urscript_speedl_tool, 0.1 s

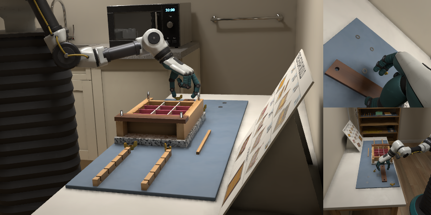R 67 324 1489, 0 100 0, 96 0 -27, 56, tips 15 12 124, 24 82 125, 6 82 125, -10 40 66, -22 39 60. Base. Camera 387, -1 24 97, 100 4 0

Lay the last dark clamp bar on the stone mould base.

speedl(in_tool([-0.001, 0.003, 0.098, 0.00, 0.00, 0.00]), a=5)
rq_move(128)
set_thumb([0.000, 0.000, 0.000])
set_index([0.000, 0.000, 0.000])
set_middle([0.000, 0.000, 0.000])
set_ring([0.000, 0.000, 0.000])
set_little([0.000, 0.000, 0.000])
set_base([0.000, 0.000, 0.00])
